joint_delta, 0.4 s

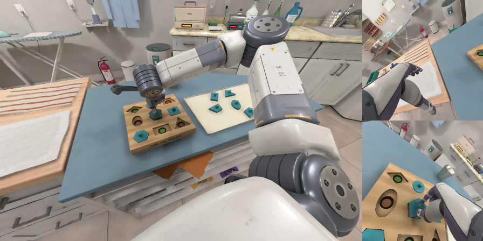R joints 116 39 -114 118 -111 83 -75, 531 -161 1023, -1 0 -100, 91 -41 0, 4, tips 15 33 125, 16 60 126, 7 44 65, -10 42 58, -22 41 52. L joints 131 51 -95 104 -88 88 -127, 524 220 1253, 0 0 -100, -100 0 0, 96, tips 15 12 123, 21 -106 124, 4 -106 125, -13 -107 122, -28 -104 102. Torso joints 680. Base. Camera 118 -41 1392, 58 -37 -73, -53 -84 0

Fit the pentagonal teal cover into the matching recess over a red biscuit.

R498499496500495497504496t501508498i501493498m500500500r500500500l501499500 L499500500500500499500500 B500500500
